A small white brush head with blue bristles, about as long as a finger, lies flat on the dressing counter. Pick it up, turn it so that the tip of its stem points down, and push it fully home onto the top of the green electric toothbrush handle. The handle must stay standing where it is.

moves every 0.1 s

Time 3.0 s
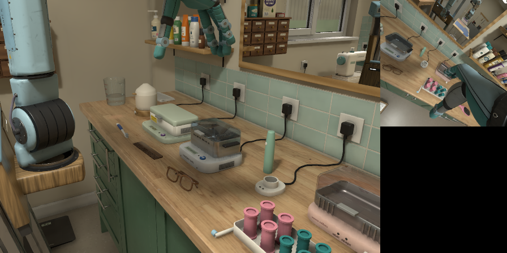C520 R499515393500600500587500550096t515488623i521606624m504606625r487607622l472604602e406460439

R499499500
Rm500498500
Ri498500500m500481499r500489501l500498501
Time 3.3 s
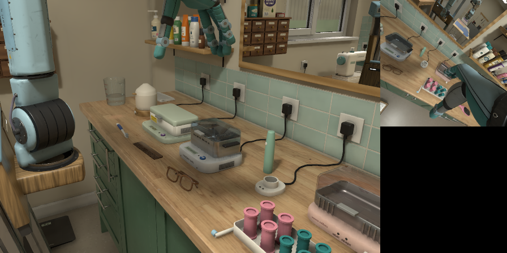C520 R499515393500600500587500550096t515488623i521606624m504605625r487606622l472604602e406460439

Ri496500500m500456485r500458494l502476507
R499499501i495500500m502444462r502436467l506446496
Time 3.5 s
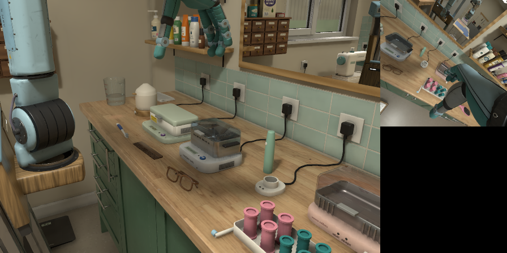C520 R499515393500600500587500550086t515488623i518605624m504573618r487578620l473590608e406460439

Rm502458456r503448447l507438468
Ri498500500m502481468r502475456l504462454
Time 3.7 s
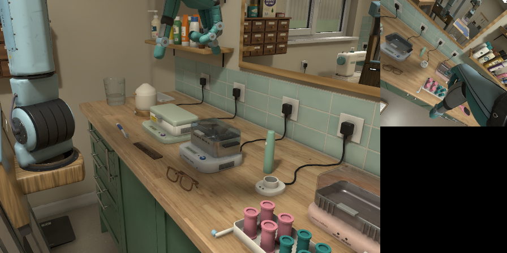C520 R499515393500600500587500550072t515488623i516604624m506545586r490540581l478542587e406460439

Rl502488462
Rm500499494l500500484
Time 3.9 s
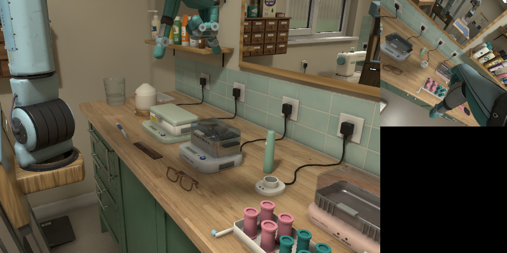C520 R499515393500600500587500550071t515488623i516605624m506543578r490539571l478539563e406460439

Ri499500500m500500495r500501495l501500494
R500504500501502500500t500503501i500496501
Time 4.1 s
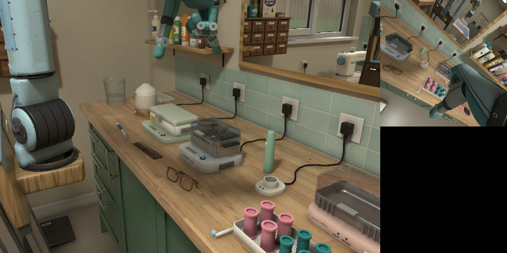C520 R499515393500600500587500550071t515488623i515605624m506543575r490539568l479539560e406460439

R501512500503505499500t500507501i500493501
R503523500506511499500t500510501i500490501
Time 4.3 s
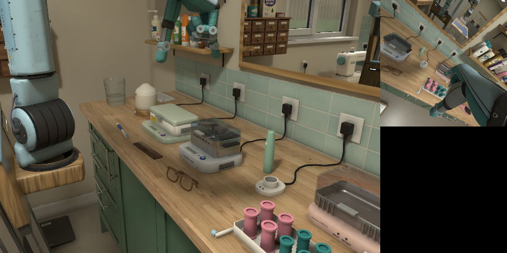C520 R500517393500600501588500548066t515491624i515601625m506543574r490540567l479539559e406460439

R504533499508516498500t500511500i500490500
R504538499509520499500t500509499i500490496
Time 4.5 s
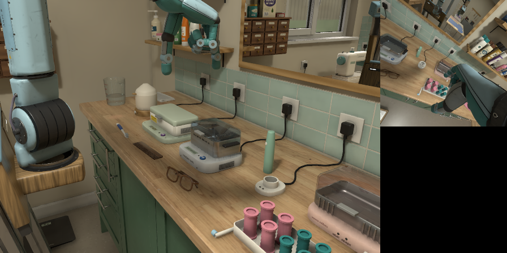C520 R501523393501600507592496538053t515500624i515592625m506543574r490540566l479539559e406460439

R504539499509521499500t500509495i500490491
R503536499508522500500t500511488i500490487
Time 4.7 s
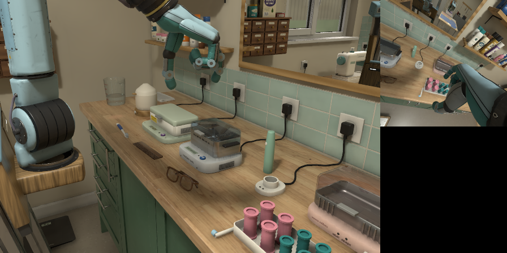C520 R502530393503599512596494526043t515506622i515585619m506543574r490540566l479539559e406460439

R502534500507523500500t501512484i501491486
R501531500506524500500t501509487i501491491
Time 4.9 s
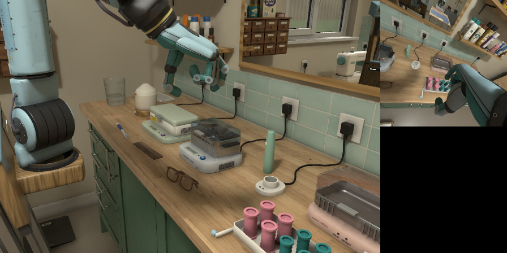C520 R502536393504599516599494512032t516514611i516578610m506543574r490540566l479539559e406460439

R501529500505524500500t500509493i501491496
R501528500504524500500t500509497i501490499
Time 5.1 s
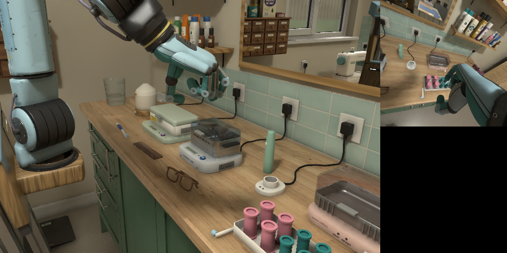C520 R503540393506598518600494502027t516517607i516574608m506543574r490540566l479539559e405460439

R501528500504523500500t500505499i500495500
R501527501504523500500i501496500
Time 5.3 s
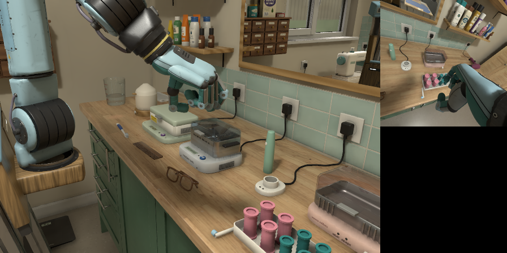C520 R503546393509598520599494484019t516522606i517569608m506543574r490540566l479539559e404460440

R501527501504523500500t500501500i500498500
R500527501504524499500
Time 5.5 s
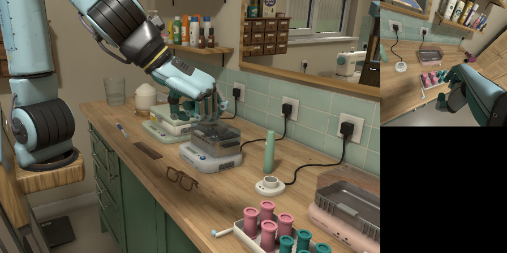C520 R504550393512597521596495471017t516523606i517568608m506543574r490540566l479539559e404460441

R500527500503524499500t501503500
R500528500503524500500t501500500i500499500
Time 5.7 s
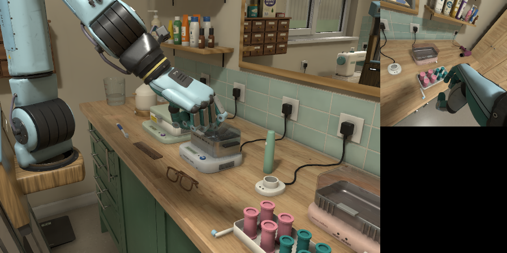C520 R504555393515597521590495457016t517524606i517567608m506543574r490540566l479539559e404460441

R500528501503524500500t501506499i501494498m500500499r500501498l500500499
R500529501504524500500t500501500i500499500m500500501r500501500l500500501
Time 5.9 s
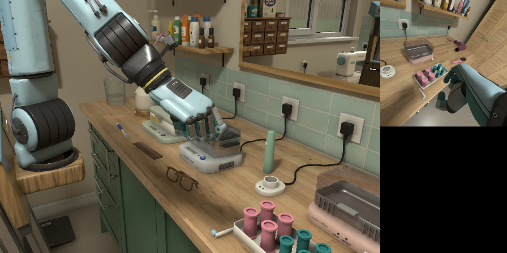C520 R504560393518596521583496445012t517526606i518565607m506543573r490540566l479539559e404460441

R500530501503524499500t500502499i500498499m500500501l500500501
R500527500503520499500t500500501i500503501r500500501l500500501
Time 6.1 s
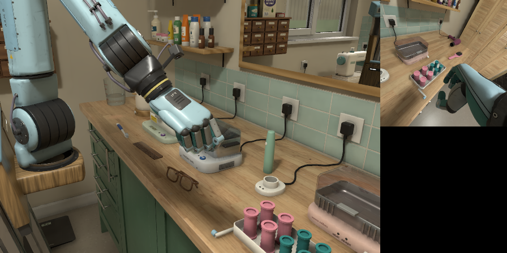C520 R505565393522596520575497434012t517526606i518565607m506543574r490541566l479539560e406460440

R500522500502515500500t500501500
R500516501501511500500
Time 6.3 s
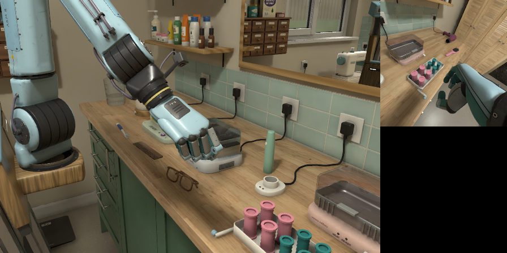C520 R505569393523595519569498428013t517527606i518567608m506543575r490540567l479539560e408460439

R500513501501509500500
R499513501501509500500
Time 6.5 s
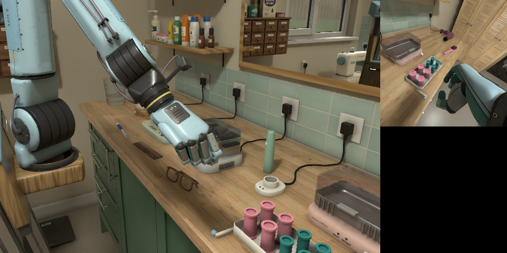C520 R505571393524595519565498424012t517527606i518567608m506543575r490540567l479539560e410460438

R499513500501509500500
R500521500501511500500
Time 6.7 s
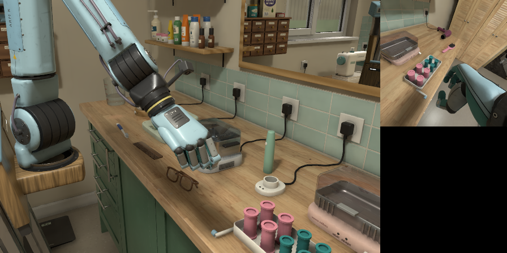C520 R505573394525595518562499422012t517527606i518567608m506543575r490540567l479539560e411461438

R500532501502514499500e529503492
R501543501501513499500
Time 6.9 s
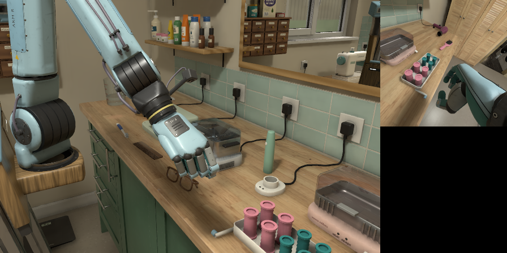C520 R505579393526595517555500416012t517527606i518567608m506543575r490540567l479539560e415461436

R502552501
R503556502
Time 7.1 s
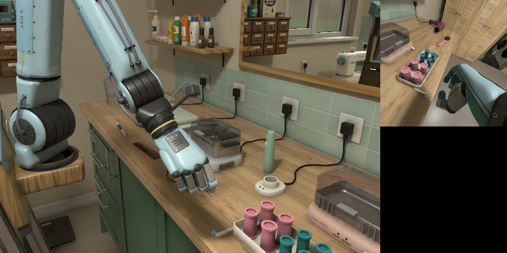C520 R506588393527595515550500414012t517527606i518567608m506543575r490540567l479539560e423462434

R502553502501501499500
R501548502
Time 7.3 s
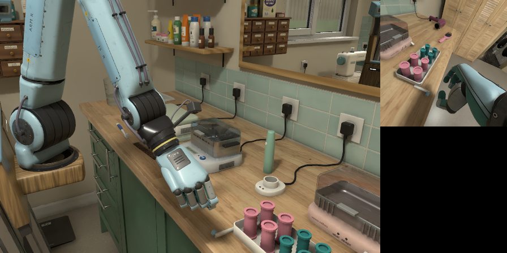C520 R506597394528595516550500413012t517527606i518567608m506543575r490540567l479539560e433465429

R501539502
R500528501
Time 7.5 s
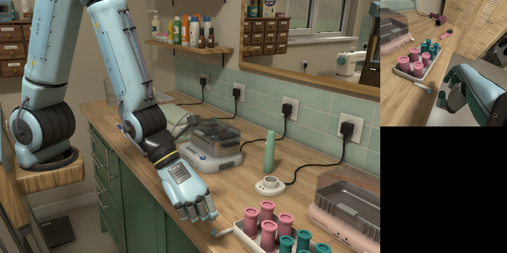C520 R507604394528595516550500414012t517527606i518567608m506543575r490540567l479539560e440468425

R500516501
hold
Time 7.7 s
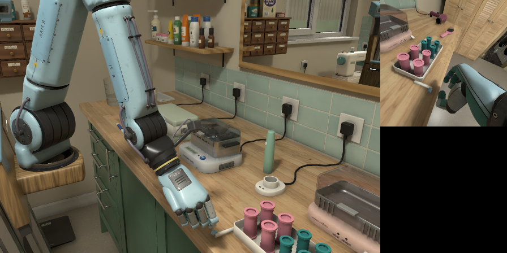C520 R507607394528595516550500413012t517527606i518567608m506543575r490540567l479539560e444470423

hold
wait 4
R498498500
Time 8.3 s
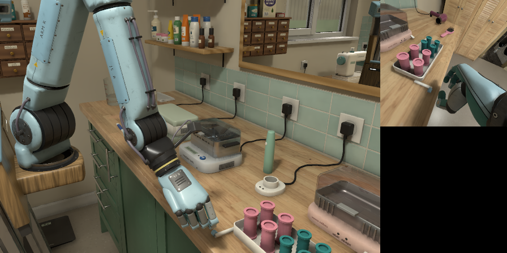C520 R507607394528595516550500413012t517527606i518567608m506543575r490540567l479539560e445470422

hold
hold
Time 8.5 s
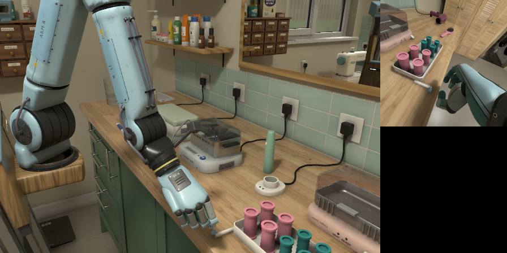C520 R506607394528595516550500413012t517527606i518567608m506543575r490540567l479539560e445470422

hold
R508507505
R517515509
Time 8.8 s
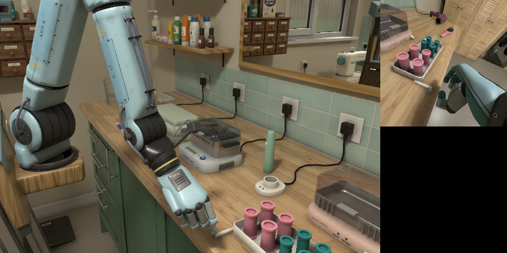C520 R507607394528595516550500413012t517527606i518567608m506543575r490540567l479539560e445471422

R526523513
R528526513500501500500
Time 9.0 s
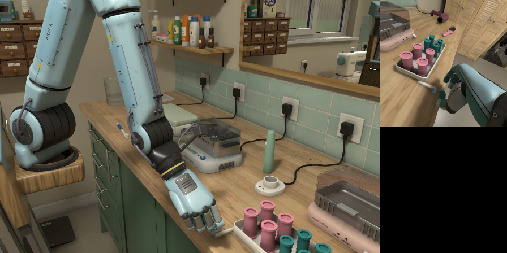C520 R511611396528595516550500413012t517527606i518567608m506543575r490540567l479539560e451473422

R523525511
R517521508e528518494
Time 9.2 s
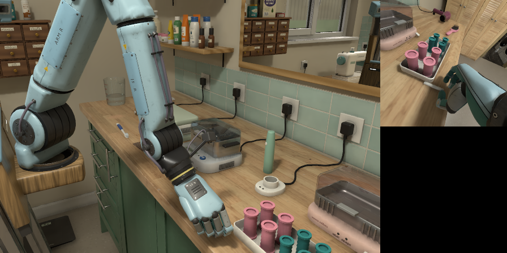C520 R516616398528595516550500413012t517527606i518567608m506543575r490540567l479539560e458477422

R509516505e519514492
R503513502500500499500e514511492
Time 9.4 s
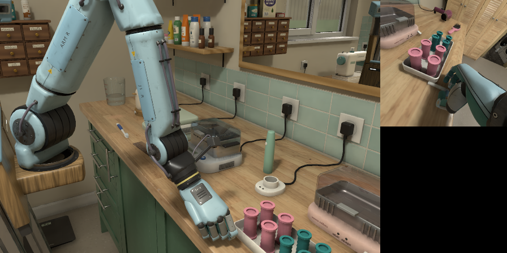C520 R518619399528595516549500413012t517527606i518567608m506543575r490540567l479539560e462480421

R500509501e510508495
R499506501e506506496
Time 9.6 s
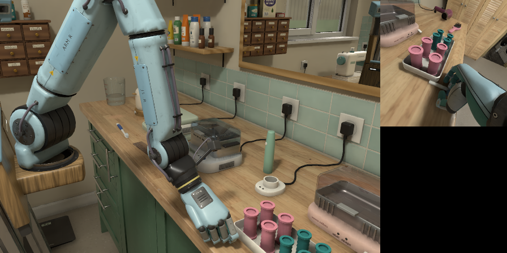C520 R518621399528595516550500413012t517527606i518567608m506543575r490540567l479539560e464481420

hold
hold
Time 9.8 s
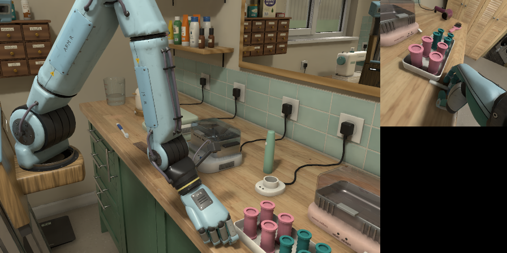C520 R518622399529594516550500413012t517527606i518567608m506543575r490540567l479539560e464482419

hold
Ri499500500
Rt500499501
Rt500503501i500497500
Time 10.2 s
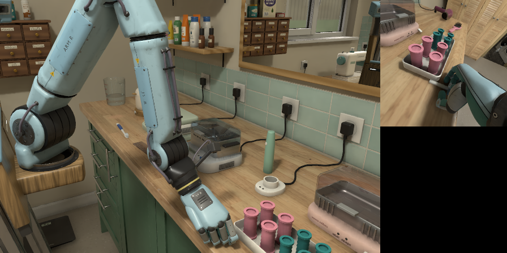C520 R518622399528594516550500413012t517528606i517567608m506543575r490540567l479539560e464482419

Rt500504500i500495500
R499500500t500504500
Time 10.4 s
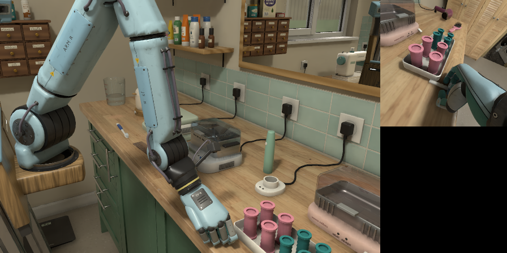C520 R518621399528595516550500413008t518530606i518564608m506543574r490540567l479539560e464482419

Rt500503500i501495500
Ri501495500
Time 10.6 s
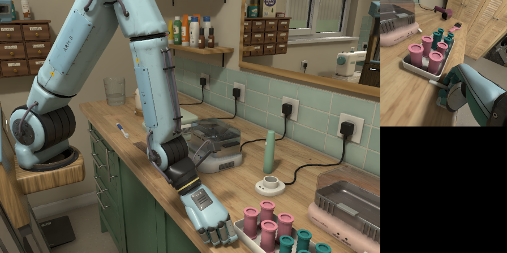C520 R518622399528594516550500413006t518531606i518562608m506543574r490540567l479539560e464482419

Rt500502500i501495500
Rt499502500i500495500
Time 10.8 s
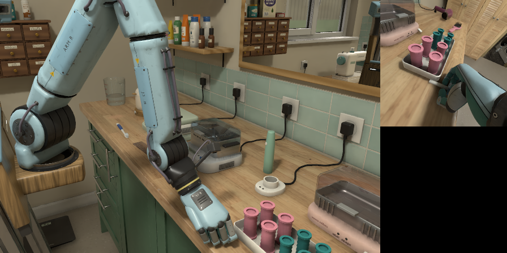C520 R518622399528595516550500413003t518532606i519559608m506543574r490540567l479539560e464482419

Rt500503500i500495500
Rt499503500i500495500
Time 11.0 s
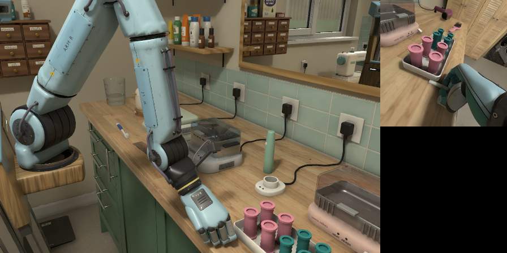C520 R518622399528594516550500413001t518534606i519556608m506543574r490540567l479539560e464482419

Rt500503500i501495500
Rt500504498i501496497m500500499r500500499l500500499
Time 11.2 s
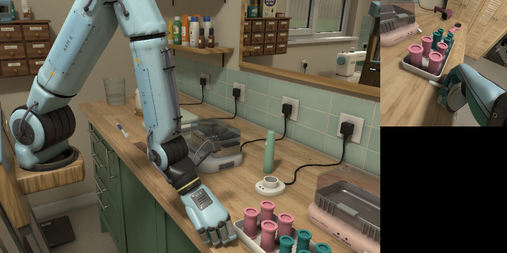C520 R518621399529594516549500413000t518534606i519555608m506543574r490540567l478539560e464482419

Rt501509495i502491494m500500497r500500497l501500497
Rt502514491i503487490
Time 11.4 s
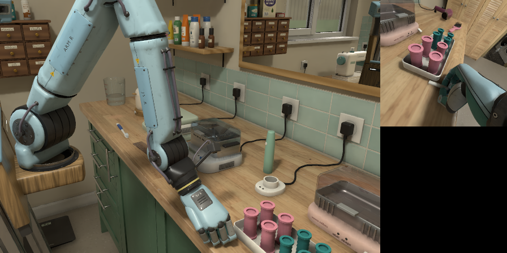C520 R518622399528595516549500413000t518536605i519554607m506543573r490540565l479539558e464482419

Rt501509495i501491495m500500497r500500497l501501497
Rt501504498i501496498m500500497r500500497l501501497
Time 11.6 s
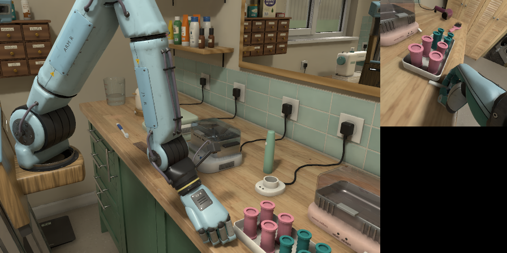C520 R518622399528595516550500413000t518536605i519554607m506543571r490540563l479539556e464482419

Ri501496498m500500497r500500497
Rm500500497r500500497l500500498
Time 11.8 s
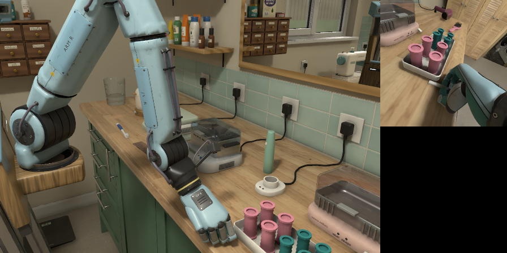C520 R518622399528595516550500413000t518535605i519555607m506543569r490540561l479540555e464482419

Rm500500497r500500497l500500498
hold
Rm500500497r500501497l500501498
hold
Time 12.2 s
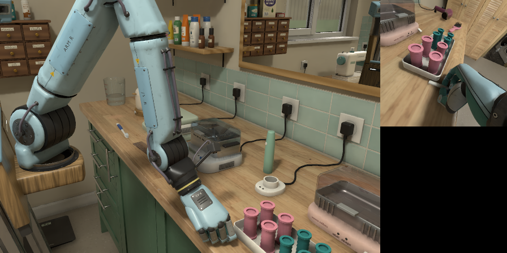C520 R518622399528594516550500413000t518535605i519555607m506543567r490540559l479540553e464482419

R499495500
R499491500m500501498r500501499l500501499
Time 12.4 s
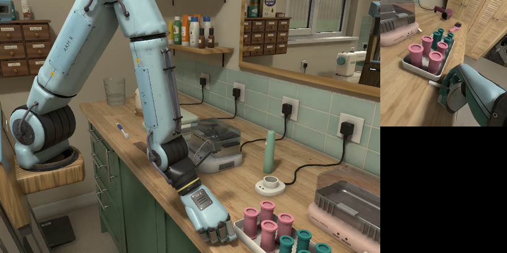C520 R518622399528595516550500413000t518535605i519555607m506543565r490541557l479541552e464482419

R499484500t501506498i501493497
R499478501
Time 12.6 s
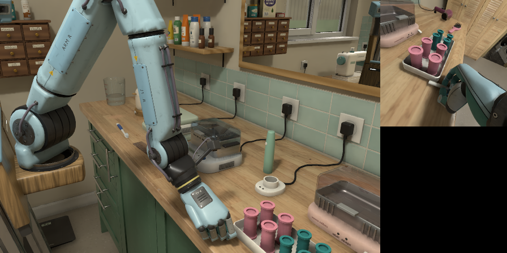C520 R518620399528595516549500413000t518535605i519555607m506544564r490542557l478541551e462481420

R500468503m500501499r499501499
R502461506499499500500
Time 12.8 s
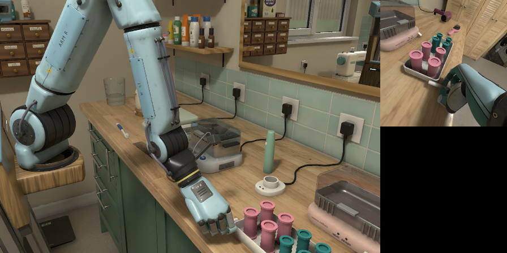C520 R518615399528594516550500413000t518535606i519554608m506544563r490542557l478542551e458477422

R505456510495495499500
R507456516490490498500
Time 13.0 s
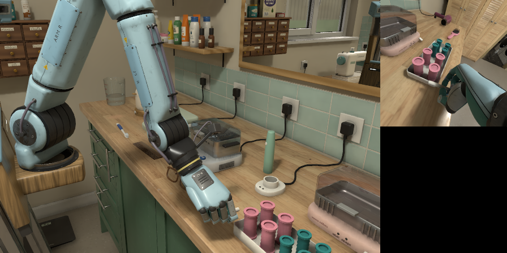C520 R519608401528595515551498414000t518535606i519554608m506545563r490542556l478542551e452473427

R509460519486486497500
R510464522483485497500
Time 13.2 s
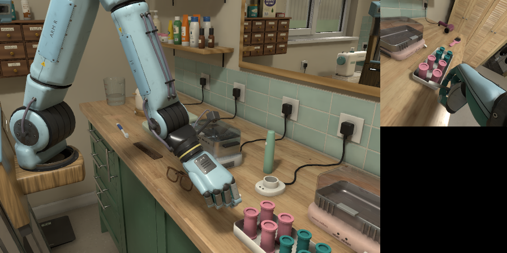C520 R521601404529595510557491418000t518535606i519554608m506545563r490542556l478542551e447470432

R511469523483484497500
R511472524483484497500
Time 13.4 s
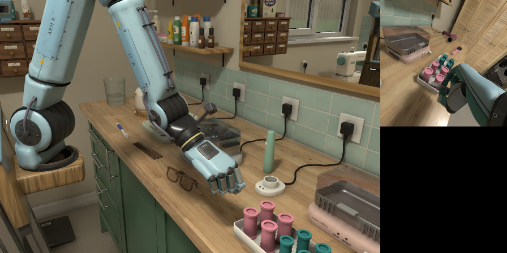C520 R523596407530595503564482425000t518535606i519554608m506545563r490542556l478542551e444468435

R512475524483484497500
R512477524483483496500
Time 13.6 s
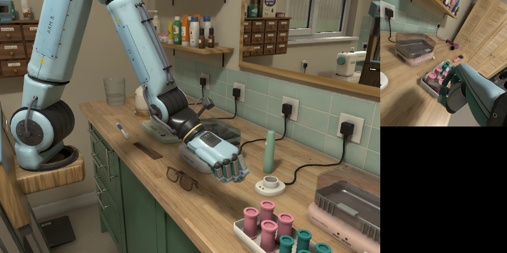C520 R525591411531595497570474434000t518535606i519554608m506545563r490542556l478542551e441467438

R512479525483483496500
R512480525483483496500
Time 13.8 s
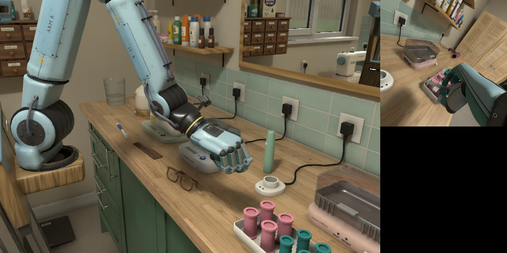C520 R527588415534594490576467444000t518535606i519554608m506545563r490542556l478542551e440467439

R512481526483484497500
R512482526483484497500
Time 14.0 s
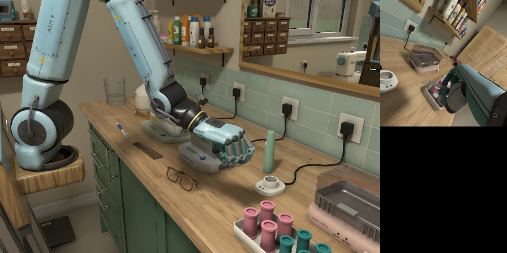C520 R529584419537592484580460455000t518535606i519554608m506545563r490542556l478542551e439466441

R513483526483484496500
R513484526483484496500
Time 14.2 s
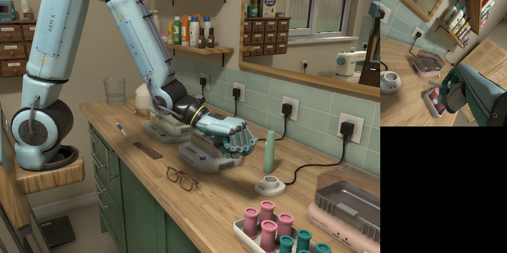C520 R532582423540589479583455467000t518535606i519554608m506545563r490542556l478542551e439466442

R513486526483483496500
R512487526484483497500
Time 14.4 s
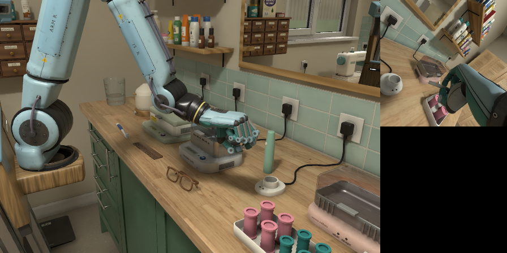C520 R534579427545586474584450480000t518535606i519554608m506545563r490542556l478542551e439466444

R512487526484483497500
R512487526484484497500
